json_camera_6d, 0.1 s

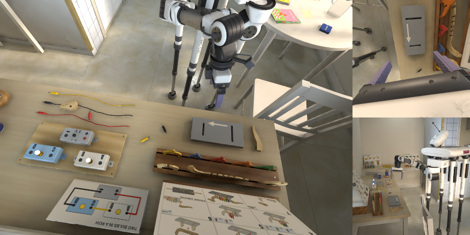R 144 -93 591, 6 58 81, 2 81 -59, 110. Base. Camera 1432, 8 -47 -88
{"arm": {"position": [0.144, -0.093, 0.591], "rotation": [0.998, -0.053, -0.040, 0.020, 0.809, -0.587], "gripper": 0.110}, "base": [0.000, 0.000, 0.000]}

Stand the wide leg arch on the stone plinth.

{"arm": {"position": [0.143, -0.091, 0.591], "rotation": [0.997, -0.071, -0.028, 0.041, 0.812, -0.582], "gripper": 0.110}, "base": [0.000, 0.000, 0.000]}
